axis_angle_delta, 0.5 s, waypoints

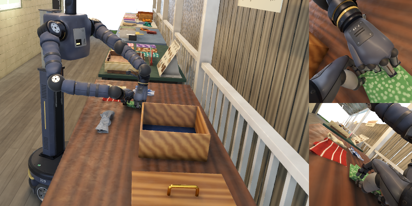R 503 -61 29, 0 50 -87, -3 87 50, 9, tips 15 36 124, 24 60 126, 6 60 125, -10 41 61, -21 40 55. L 593 -61 30, -4 50 -86, -3 86 51, 9, tips 16 -35 124, 24 -58 125, 6 -60 125, -10 -41 61, -21 -40 55. Base. Camera 1338 -1705 686, -35 88 -33, 92 39 8

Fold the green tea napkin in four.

right gripper: 2.1; thumb: 0.0 -0.7 0.1; index: 0.0 0.6 0.0; middle: 0.0 0.5 0.1; ring: 0.0 0.0 0.4; little: 0.0 0.0 0.4
left position: 0.0 0.0 0.0; gripper: 2.1; thumb: 0.0 0.6 0.0; index: 0.0 -0.8 0.0; middle: 0.0 -0.5 0.0; ring: 0.0 0.2 0.5; little: 0.0 0.0 0.3
base: 0.0 0.0 0.0
